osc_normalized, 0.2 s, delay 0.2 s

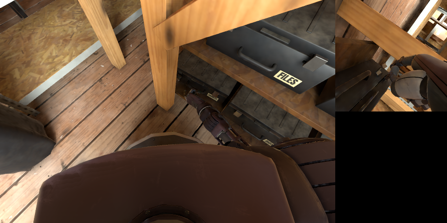R 440 -173 252, 89 -36 -26, 32 93 -20, 0, tips 27 66 79, 24 93 102, 4 34 53, -8 32 49, -18 31 46. Camera 105 -7 877, 36 -3 -93, -10 -100 0

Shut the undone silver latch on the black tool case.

[0.081, 0.026, -0.045, -0.158, -0.100, 0.080, 1.00, 0.000, 0.000, 0.000, 0.000, 0.000, 0.000, 0.000, 0.000, 0.000, 0.000, 0.000, 0.000, 0.000, 0.000, 0.000]
